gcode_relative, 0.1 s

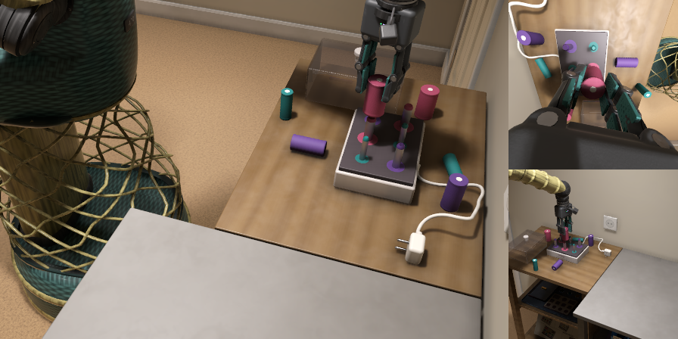R 747 -239 181, -1 -1 -100, -93 38 0, 36. Camera 685 -1052 700, -13 72 -68, 98 20 2

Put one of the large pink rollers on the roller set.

G91 G1 X0.1 Y2.1 Z-3.3 A0.1 B0.0 C0.1 S29.8
